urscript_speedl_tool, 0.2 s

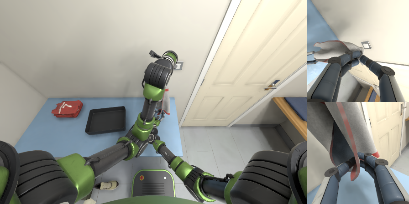R 64 779 473, 53 17 83, 79 26 -56, 0, tips 0 -9 146, 12 5 147, -12 6 148. L 68 355 500, 6 66 75, 55 -65 53, 0, tips 0 12 144, 12 -3 146, -12 -3 146. Base. Head 0 54. Camera 1821, 0 80 59, 100 0 0

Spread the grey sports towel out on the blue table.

speedl(in_tool([-0.019, -0.017, 0.030, -0.01, -0.02, -0.02]), a=5) # right
rq_move(255) # right
set_thumb([0.000, 0.000, 0.000]) # right
set_index([0.000, 0.000, 0.000]) # right
set_middle([0.000, 0.000, 0.000]) # right
speedl(in_tool([0.016, 0.011, 0.048, 0.03, -0.02, 0.00]), a=5) # left
rq_move(255) # left
set_thumb([0.000, 0.000, 0.000]) # left
set_index([0.000, 0.000, 0.000]) # left
set_middle([0.000, 0.000, 0.000]) # left
set_base([0.014, 0.002, 0.00])
set_head([0.00, 0.00])
